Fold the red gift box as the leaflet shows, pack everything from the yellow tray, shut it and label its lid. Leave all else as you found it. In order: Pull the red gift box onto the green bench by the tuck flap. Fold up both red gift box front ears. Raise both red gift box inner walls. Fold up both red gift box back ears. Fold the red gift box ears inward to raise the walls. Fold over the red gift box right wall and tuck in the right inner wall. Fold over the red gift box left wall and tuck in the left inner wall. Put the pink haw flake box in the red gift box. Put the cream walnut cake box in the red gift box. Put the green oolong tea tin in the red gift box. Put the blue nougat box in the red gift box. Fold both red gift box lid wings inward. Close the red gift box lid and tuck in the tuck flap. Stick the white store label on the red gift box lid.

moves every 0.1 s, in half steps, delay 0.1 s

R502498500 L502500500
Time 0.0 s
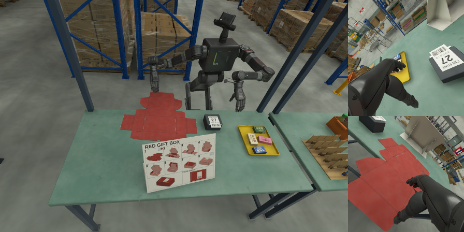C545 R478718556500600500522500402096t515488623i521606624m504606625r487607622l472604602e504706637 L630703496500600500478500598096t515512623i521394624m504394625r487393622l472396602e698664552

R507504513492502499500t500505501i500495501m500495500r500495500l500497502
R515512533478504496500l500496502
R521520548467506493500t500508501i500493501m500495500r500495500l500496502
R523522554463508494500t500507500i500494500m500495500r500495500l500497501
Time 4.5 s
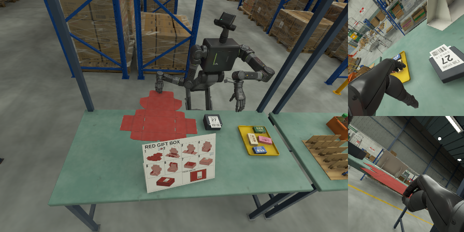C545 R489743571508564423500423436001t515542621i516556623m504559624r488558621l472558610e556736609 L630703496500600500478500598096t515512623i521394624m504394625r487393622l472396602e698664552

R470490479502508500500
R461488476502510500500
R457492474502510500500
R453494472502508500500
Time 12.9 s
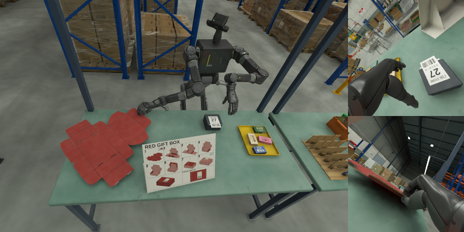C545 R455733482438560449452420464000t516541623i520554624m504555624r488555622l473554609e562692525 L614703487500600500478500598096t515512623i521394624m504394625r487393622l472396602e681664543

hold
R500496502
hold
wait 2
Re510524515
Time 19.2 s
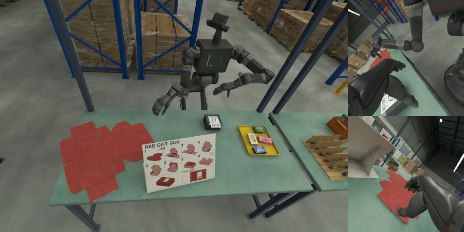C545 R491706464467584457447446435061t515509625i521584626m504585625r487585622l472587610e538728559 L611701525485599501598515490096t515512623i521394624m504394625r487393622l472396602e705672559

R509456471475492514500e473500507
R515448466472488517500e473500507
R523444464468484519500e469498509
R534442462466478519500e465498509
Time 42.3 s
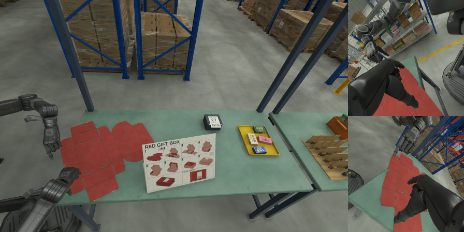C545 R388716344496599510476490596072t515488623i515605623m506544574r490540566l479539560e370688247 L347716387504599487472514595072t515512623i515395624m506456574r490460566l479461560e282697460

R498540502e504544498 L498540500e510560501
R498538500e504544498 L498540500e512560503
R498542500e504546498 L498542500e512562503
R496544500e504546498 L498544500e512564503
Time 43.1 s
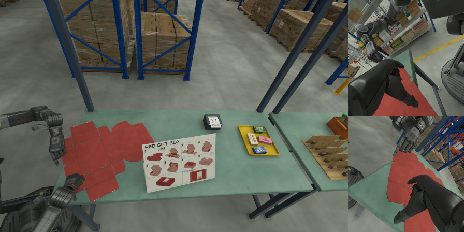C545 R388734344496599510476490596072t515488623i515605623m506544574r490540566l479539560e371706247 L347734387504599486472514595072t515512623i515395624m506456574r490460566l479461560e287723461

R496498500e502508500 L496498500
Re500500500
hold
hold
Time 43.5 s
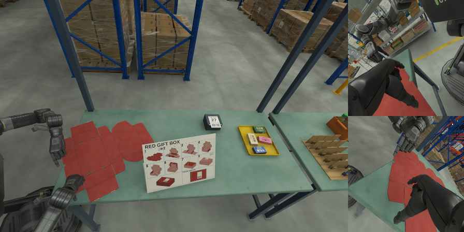C545 R387735344497599510476490596072t515488623i515605623m506544574r490540566l479539560e372709247 L347735387504599487472514595072t515512623i515395624m506456574r490460566l479461560e289727461

hold
hold
R498498500
hold
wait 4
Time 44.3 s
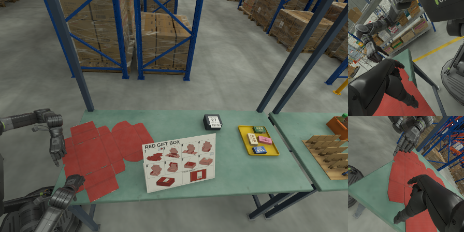C545 R388735344497599510476490596072t515488623i515605623m506544574r490540566l479539560e372709247 L347735387504599487472514595072t515512623i515395624m506456574r490460566l479461560e289727461

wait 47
R498512504t500501500i500496501 L489506533500488498500t500499500i500504501
R499526510t500506501i500490502 L482514566500474498500t500494502i500510502
R497532512498500498500t500508501i500489502 L478518587500468498500t500491501i500510501
R497530510t500510501i500490501 L478520587498468500500t500489501i500509501
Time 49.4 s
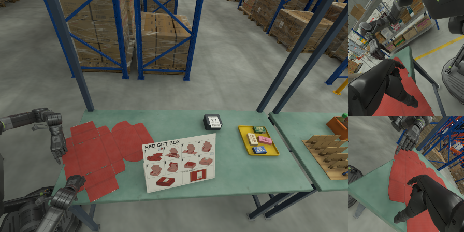C545 R388738344497599510476490596067t515490624i515601625m506544574r490540566l479539560e372710247 L346737393505599487464514592068t515510623i515399625m506456574r490460566l479461560e282728464

R499528508498500498500t500510499 L478520585498468500500t500489499i500505500
R501524506t500511495i500494496 L478520583500468500500t500490495i500507495
R498520504t500511488i500490487 L478520585500468500500t500490489i500510488
R498522502498500500500t501515496i500490499m500500499r500500499l500501499 L480522580500468500500t500491496i500507498m500500499
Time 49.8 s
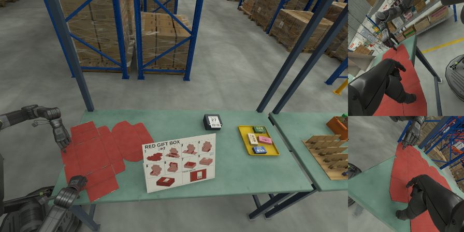C545 R388744346498600508476491597050t515502623i515590625m506544574r490540566l479539560e372714249 L341741411509599488444515582047t515496623i515410625m506456574r490460566l479461560e263727469

R498522504t501520500i501482496m500500497r500500497l500500498 L483522570500472500500t501484499i501515500m500500497r500500498l500500498
R498520502t502527494i504474490l501500497 L485524554500476498500t500500497i500502493m500501500r499500500l501500500
R498528500498500500500t503530488i505469483m500500497r500500497l501500497 L491528533500480500500t499503492i500498492m500500501r500500501
R498528502t504521490i503484490m500500497r500500497 L497530514500486500500t499506493i499494493r500500501l500500501
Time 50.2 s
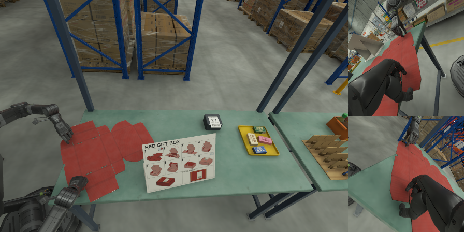C545 R388746346498600507476493597017t515524616i517567616m506544572r490540564l479539558e373715249 L338745425512599489429516569025t516481618i516425618m506457573r490460565l479461559e247725471

Rt500482495i497518498m500500502r500500502l500500502 L500516504t499502500i500501497
Rt498472498i496526502m500499504r500501503 L500510500t501489502i501510500m500500498r500500498l500500498
Rt498468497i496526501 Lt502478499i502519498m500500497r500500497
Rt499477498i498517500m500500502r500500502l500500501 Lt503477496i503519497m500500497r500500497l501500497
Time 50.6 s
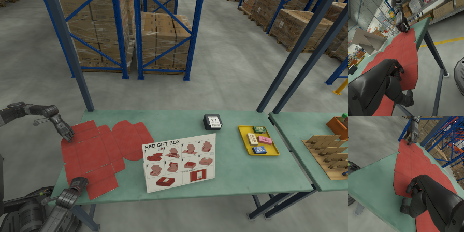C545 R388749347498600507476493597015t516526606i517567607m506544572r490540565l479539558e372716249 L338749427513599489425517564033t515487614i515421610m506456574r490460566l479461559e243726470

Rt500484497i499507500 Lt502479493i502515495m500500497r500500497
Rt501489496i500499500 Lt502484486i502510493m500500497r500500497l501499498
R498512504t502492495i500495500 L504502498t501494490i500502498m500500497r500500497l501500498
R490510519502502502500t503495495 L506496501t500504496i499496501m500500497r500500497l500500498
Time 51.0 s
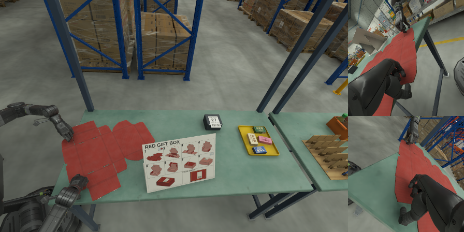C545 R387748347499600507476493597039t513509608i515582607m506543574r491540566l479539559e373716250 L337749428513599489425517564005t516468608i518439604m506456569r490460562l479460556e243726470

R485510528502502502500t503497495i500498500 L506492503t499513502i497486504m500500497l500500498
R483510528t504501494 Lt499514503i498486503m500500497r500499497l500500498
R486508521t504502494 L502498502t500506502i499494502m500500506r500500505l500501504
R489508513t504502494 Lt499507501i499494501m500500506
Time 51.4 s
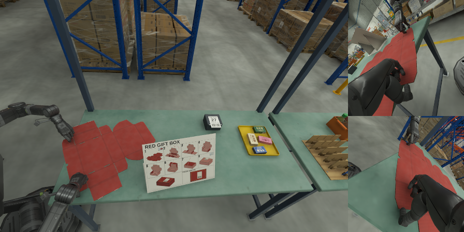C545 R386748351499600506477494597038t514508608i516578607m506543574r491540566l479539559e375719253 L338749428512599490425516564019t516477606i517429606m506456566r490460559l479460553e244726470

Rt503501494 Lt499505501i499495501m500500506
R500498500500500500500t503501493 L500498500t499505500m500500504r500499503l500500503
Rt502500494 Lt501503500r500500502
Rt501499494 Lt502501500
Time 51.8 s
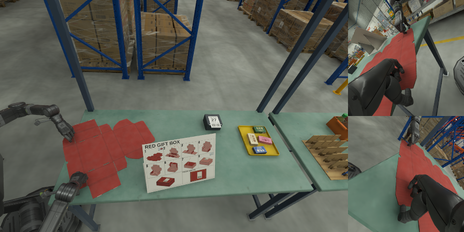C545 R385748352499600505477494597031t517515607i516578607m506543574r491540566l479539559e375720254 L338749428512599490425516564030t514485607i516423608m506457573r490460565l479461558e244726470

hold
Rt499497495 L498500498
Lt502499499
R492494505 L500494496
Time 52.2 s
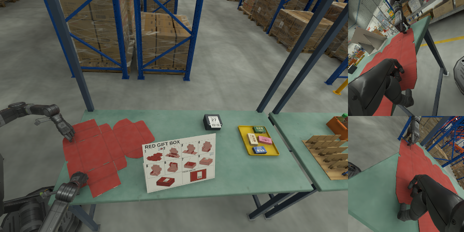C545 R386748352499600506477494597029t518517606i516578607m506543574r491540566l479539559e375720254 L338749429512599490425516564032t515486607i516422608m506457574r490460566l479461560e244726470

R487488507502500502500t499496495 L499486492t502498499
R485476510504502502500 L501476490500498500500
R487466511t499496495 L503466488500496502500t502497499
R487456515502506502500t500497495 L506456483502494502500
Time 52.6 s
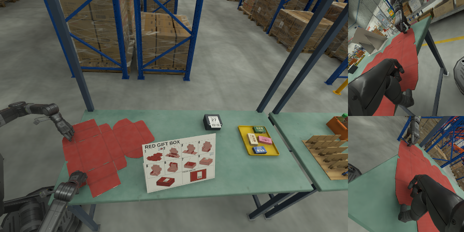C545 R385745353499600507478493597030t515516607i516578607m506543574r491540566l479539559e375720255 L338746429512599491424515563032t515487608i516422608m506457574r490460566l479461560e245725471

R486450521502510502500t501497495 L512450477502492504500t502496498
R483450528502512500500 L517450470503490506500
R479456534502512500500t502498495 L521456464503488506500t502496498
R476462539502512502500 L524464457502488504500t502496498
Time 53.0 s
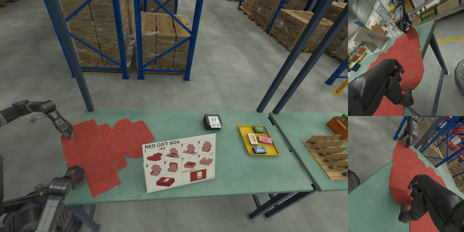C545 R382736357499600508484492598031t514515607i516578607m506543574r491540566l479539559e378719258 L340736425509599494420511559030t515485607i516422608m506457574r490460566l479461560e252722472

R474470543502512502500t502498495 L528472453500488502500
R472478547502514502500t502498495 L530480453500486500500t502499499
R472480547504516500500t501497497 L528480457500484500500
R472488547504516500500t499498500 L526488455500484498500t500502501
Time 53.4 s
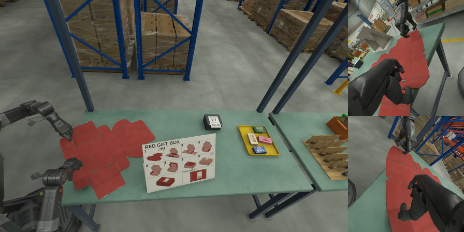C545 R378730365499600509493491599028t517518606i516578607m506543574r491540566l479539559e384721268 L346731417507600495415509552026t517481606i516422608m506457574r490460566l479461560e265721472

R472496545502516500500t499498501 L526496455500484498500t499503501
R472506545502516500500 L528506455500484498500
R474514545502516500500 L528514459500484498500
R479532536508516499500 L521534466497484492500t499501500
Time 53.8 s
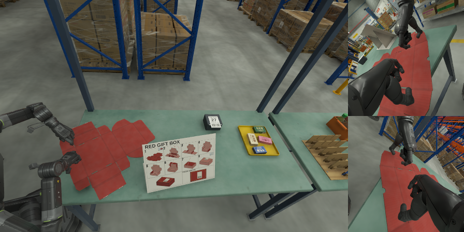C545 R373730375500599510504490599030t516516607i516578607m506543574r491540566l479539559e387724279 L353731408509600496410509542029t517484607i516422608m506457574r490460566l479461560e276722469

R484552526514516497500 L514554475495486486500
R491564509518514496500 L503564488492486483500
R499562494520514496500 L494560503494486480500
R503542490516510496500 L491542509496488484500
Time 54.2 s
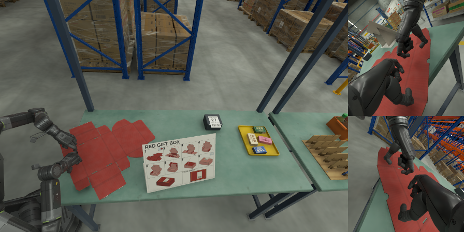C545 R370741379503598519515480597030t516516607i516578607m506543574r491540566l479539559e383732280 L356741404518598494407519531030t516484607i516422608m506457575r490460566l479461560e275730465

R501518494 L495520507
hold
hold
R500466500498498500500 L498466500500502502500
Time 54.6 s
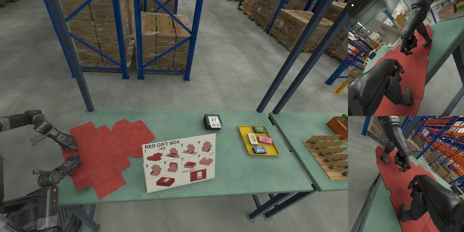C545 R371745378505597524518475595030t516516607i516578607m506543574r491540566l479539559e378735273 L355745405523597493407524527030t516484607i516422608m506457575r490460566l479461560e268735464

R498418500496496500500 L498420500500506504500
R502386498494494501500 L500386502502508504500
R508382495494492501500 L499380510503508506500
R528398481492490501500 L497396534503510506500
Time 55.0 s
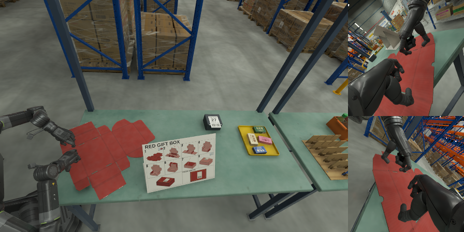C545 R372729378504598522515478596030t516516607i516578607m506543574r491540566l479539559e385729279 L355729405521598494407522531030t516484607i516422608m506457575r490460566l479461560e275728466

R555422466492488501500 L494422565503512508500
R576464454492488501500 L493466591503512508500
R587508447492490501500 L494508603503510506500
R589542445494492501500 L494542605503508506500
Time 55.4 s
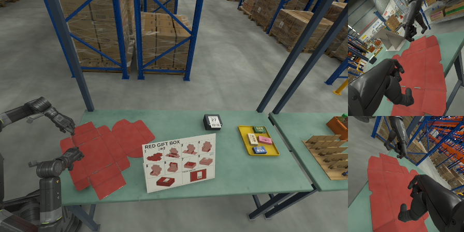C545 R384717371502599516507483598030t516516607i516578607m506543574r491540566l479539559e389718278 L354717420515599494409516539030t516484607i516422608m506457575r490460566l479461560e275716471

R589554445494492501500 L494554605503508506500
R587558447494492499500 L494558601503508506500
R585558449494492499500 L494558601502508504500
R585560447494494499500 L492560601502506504500
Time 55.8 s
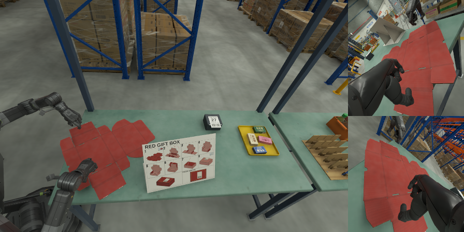C545 R402728360500599512501488599030t516516607i516578607m506543574r491540566l479539559e384719266 L353728441511599494411512544030t516484607i516422608m506457575r490460566l479461560e262719473

R585558447496494498500 L492560601502506504500
R578558452496494498500 L493558591504506504500
R565558461496494500500 L496556577504506504500
R542554474496494500500 L497554551502506504500
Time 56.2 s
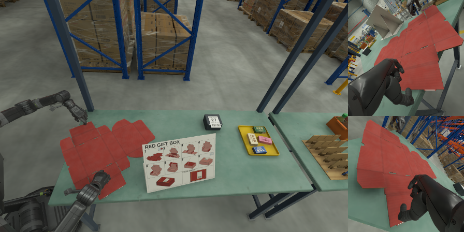C545 R419740350500600509497491599030t516516607i516578607m506543574r491540566l479539559e381720263 L352741461508600496413509548030t516484607i516422608m506457575r490460566l479461560e256721473

R521546486496496498500 L498548524
R506528495 L499530506502502502500
R498512498
L498506500
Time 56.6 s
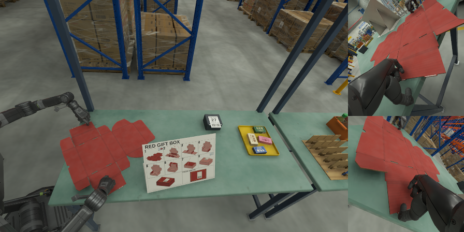C545 R424748347500600508494492600029t516517607i516578607m506543574r491540566l479539559e380723264 L351748466506600496414507550029t516483607i516422608m506457575r490460566l479461560e256724472

Rt500498500 L498506500500500500500
hold
R494498501500496502500 L497496492
R482472502500490502500t500497501 L489468471500504500500
R466450499500484500500 L480446442500506500500t501502501e489480509
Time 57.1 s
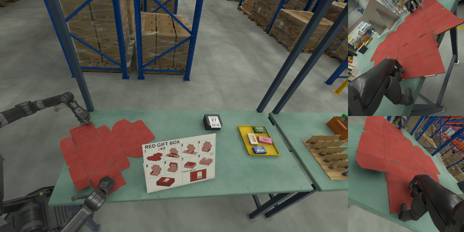C545 R424748347500600507494493600029t515517607i516578607m506543574r491540566l479539559e381723264 L351748465506600497414507550029t515483607i516422608m506457575r490460566l479461560e256724472

R441452498502480500500t501500500 L469452415t501500500
R419472496502480500500 L463474393500504500500
R413486496500482500500 L463488387498506500500t500499500
R419490498500484500500t500501500 L463492391498506500500
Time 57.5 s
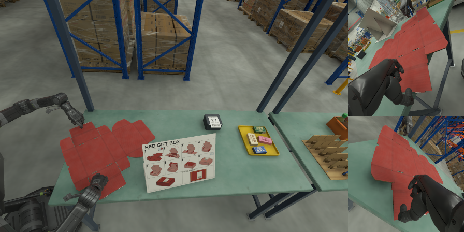C545 R413740347499600507481493598031t516515607i516578607m506543574r491540566l479539559e380720261 L346741450506600497416507553030t516484607i516422608m506457575r490460566l479461560e253721473

R432492501500486502500 L466494397498506500500
R444496503500488502500 L473494410
R459502510500490500500 L487500431500504500500
R473506513500492500500 L497506454
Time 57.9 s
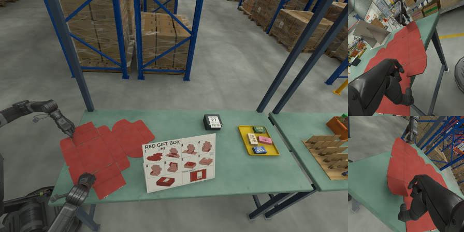C545 R399739347498600507471493595030t516516607i516578607m506543574r491540566l479539559e378719257 L340739429506600496418507556029t516484607i516422608m506457575r490460566l479461560e252723472

R487504509 L502506478
hold
R498498500 L498498498
hold
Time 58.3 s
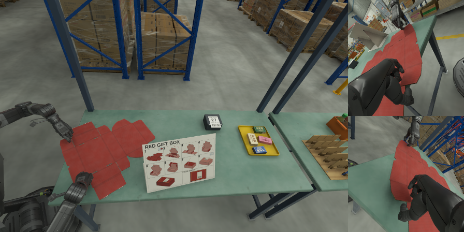C545 R396740349498600507468493594030t516516607i516578607m506543574r491540566l479539559e378720258 L340741422506600496418507557029t516484607i516422608m506457575r490460566l479461560e255724471

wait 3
R500498498
hold
hold
R498498498
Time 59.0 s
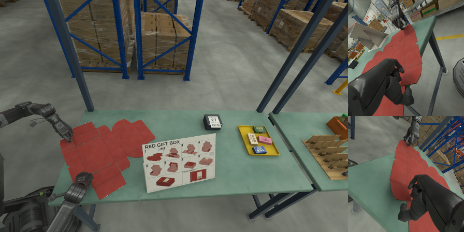C545 R396740348498600507468493594030t516516607i516578607m506543574r491540566l479539559e378720258 L340740422506600496418507557029t516484607i516422608m506457575r490460566l479461560e255724471

hold
R498498500
R493502507 L503502494
R487506515 L511506485
R488506517 L512504483
R491502513 L507500489
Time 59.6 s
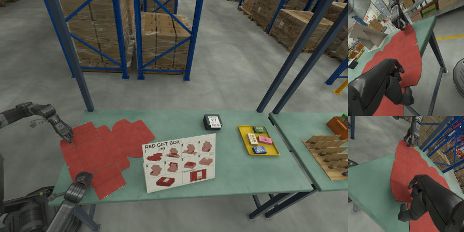C545 R395741350498600507468493594030t516516607i516578607m506543574r491540566l479539559e378721258 L341741421505600496418507557029t516484607i516422608m506457575r490460566l479461560e257725471

R493492509 L503494492
R491484509 L503488490
R487478513500502500500 L507480487498496500500t500499499
R486472517500506500500 L511472485498494500500
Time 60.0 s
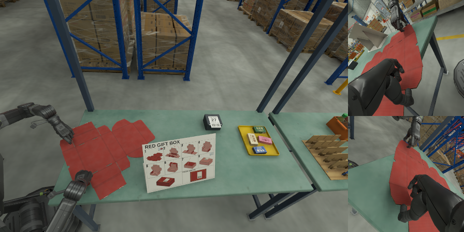C545 R394740351498600507468493594031t516515607i516578607m506543574r491540566l479539559e379721260 L343740419505600497418506557031t515485607i516422608m506457575r490460566l479461560e260725471

R482468522502510502500t500501499 L516468478498490498500
R479466528502512502500 L522468474500486498500t501498499
R475470535502514502500 L525470467500486496500
R475474537504516502500t501501499 L525472467500486496500
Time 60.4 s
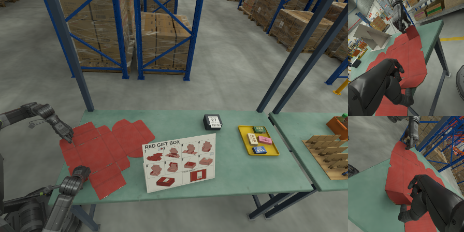C545 R391734355498600507474493596030t515516607i516578607m506543574r491540566l479539559e381721263 L346734416506600496415507552030t515484607i516422608m506457575r490460566l479461560e267724470

R474476539504516500500 L527476465498484496500t501500500
R470482541502516500500 L529482463498484498500
R470490541502516500500 L528490461500484498500
R470498541502516500500 L530498461500484498500t500501500
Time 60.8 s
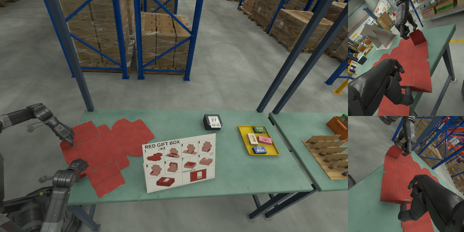C545 R386730363499600509485491598029t516517607i516578607m506543574r491540566l479539559e384722269 L352730409508600496410509542029t516483607i516422608m506457575r490460566l479461560e277723468

R470506541502516500500t500499500 L528506461500484498500
R470514541502516500500 L529514463500482498500
R475532533508516499500 L523532470497484492500
R482552524514516499500 L516552476497484486500
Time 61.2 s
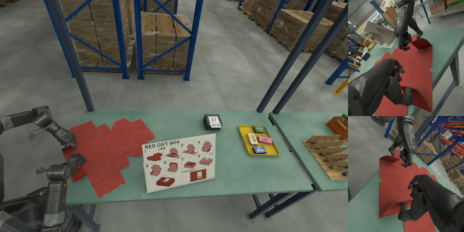C545 R380731372500599510496490599029t516517607i516578607m506543574r491540566l479539559e386724276 L359731401509599497406510531030t516484607i516422608m506457575r490460566l479461560e288725463

R491564509518514500500t499499500 L503564492496486482500
R500560496520514498500 L492560505496486480500
R505542491514510499500 L491542509497490486500
R502520496 L494520505
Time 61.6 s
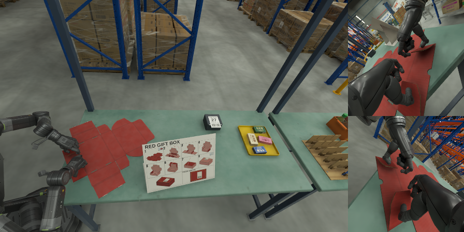C545 R379743375501598521507479597030t516516607i516578607m506543574r491540566l479539559e379731270 L361743399521598496404521521029t516484607i516422608m506457575r490460566l479461560e281735460

R502504500502502500500 L498508502500498498500t500501500
L500506502
R500466500500498500500 L500474502500502502500
R500420500496494498500t501499500 L500426502500506504500e540452514
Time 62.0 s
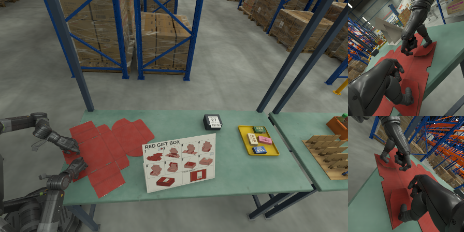C545 R379745374502597524509476597030t515516607i516578607m506543574r491540566l479539559e377732267 L360745399524597496405524518029t516483607i516422608m506457575r490460566l479461560e279737460

R502386500496492498500 L501386506500508504500e552426519
R506380497494492501500t501500500 L497378510502508504500
R529396485492490501500 L493396535503510506500
R558422472492488499500 L488422565503512508500
